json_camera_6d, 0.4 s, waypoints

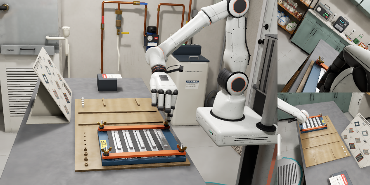R 122 105 1330, -2 100 8, 19 8 -98, 0, tips 30 63 114, 25 68 177, 9 62 106, -14 57 94, -31 55 85. Base. Camera 645, 5 -94 -34
{"arm": {"position": [0.122, 0.105, 1.330], "rotation": [0.982, 0.000, 0.188, 0.187, 0.084, -0.979], "gripper": 0.000, "thumb": [0.030, 0.063, 0.114], "index": [0.025, 0.068, 0.177], "middle": [0.009, 0.062, 0.106], "ring": [-0.014, 0.057, 0.094], "little": [-0.031, 0.055, 0.085]}, "base": [0.000, 0.000, 0.000]}

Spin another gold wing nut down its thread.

{"arm": {"position": [0.104, 0.090, 1.374], "rotation": [0.982, -0.011, 0.188, 0.189, 0.102, -0.977], "gripper": 0.000, "thumb": [0.030, 0.063, 0.114], "index": [0.025, 0.068, 0.177], "middle": [0.009, 0.062, 0.105], "ring": [-0.014, 0.057, 0.094], "little": [-0.031, 0.055, 0.085]}, "base": [0.000, 0.000, 0.000]}
